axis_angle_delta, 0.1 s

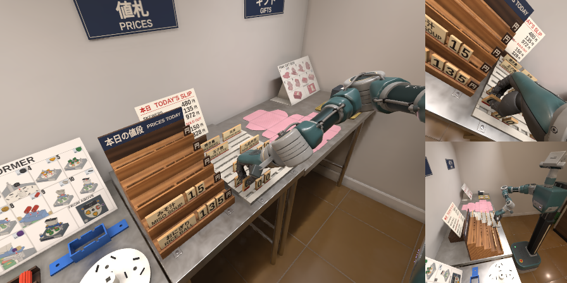R 472 -57 61, 13 0 -99, 99 0 13, 3, tips 15 37 124, 24 55 125, 6 56 125, -9 40 60, -21 40 55. Base. Camera 152 292 519, 68 -49 -54, -63 -77 -9

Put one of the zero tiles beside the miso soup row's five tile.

position: 1.4 3.7 3.2; rotation: -0.12 0.79 0.60 0.8; gripper: 0.0; thumb: 0.2 1.6 -0.6; index: -0.2 -0.9 -0.4; middle: 0.0 -0.7 -0.3; ring: 0.0 0.0 -0.3; little: 0.0 0.0 -0.2
base: 0.0 0.0 0.0
